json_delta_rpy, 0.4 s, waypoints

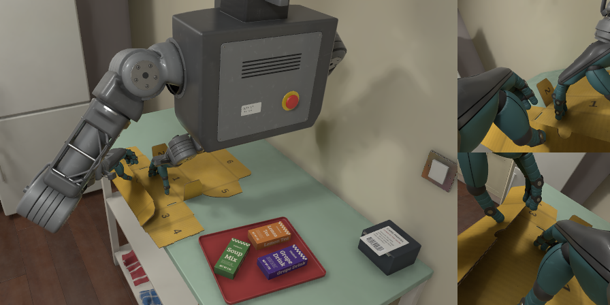R 354 113 16, 4 12 -99, 100 8 5, 96, tips 13 -13 121, 21 103 125, 3 104 125, -12 104 122. L 400 189 66, 19 -56 -81, -68 52 -51, 45, tips 12 -15 124, 21 -75 125, 4 -74 125, -12 -75 122. Base. Camera -738 481 865, 73 -43 -53, -48 -87 5

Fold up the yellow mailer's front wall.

{"right": {"position": {"x": -7.8, "y": -7.3, "z": -20.2}, "rotation": {"roll": -0.7, "pitch": 2.2, "yaw": -1.2}, "grip": 0.90, "thumb": {"thumb_x": 6.9, "thumb_y": 7.9, "thumb_z": 1.9}, "index": {"index_x": -0.1, "index_y": 0.0, "index_z": 0.0}, "middle": {"middle_x": -1.3, "middle_y": -20.1, "middle_z": 2.0}, "ring": {"ring_x": -0.1, "ring_y": 0.1, "ring_z": 0.0}}, "left": {"position": {"x": -2.9, "y": -18.6, "z": -24.7}, "rotation": {"roll": -0.4, "pitch": 0.0, "yaw": 0.0}, "grip": 0.29, "thumb": {"thumb_x": 5.0, "thumb_y": -8.3, "thumb_z": 0.1}, "index": {"index_x": 0.0, "index_y": -0.7, "index_z": 0.4}, "middle": {"middle_x": 0.0, "middle_y": 0.0, "middle_z": -0.3}, "ring": {"ring_x": 0.0, "ring_y": -0.7, "ring_z": 0.0}}, "base": {"forward": -0.1, "left": 0.0, "turn_left": 0.0}}
